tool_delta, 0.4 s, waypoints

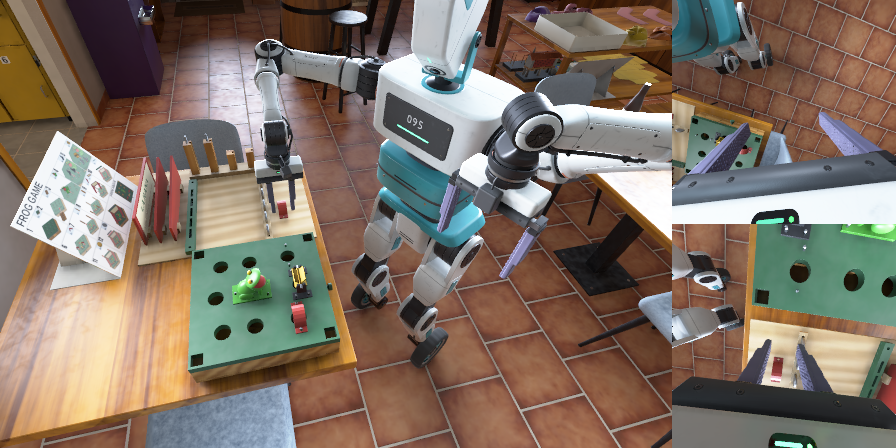R -144 796 820, 0 100 -1, -97 0 -23, 47. L 266 521 440, 0 100 0, 65 0 -76, 128. Base. Camera 939, 2 73 69, 100 -2 0

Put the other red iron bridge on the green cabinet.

R389497540500499500500 L500500500500500500500 B500500500
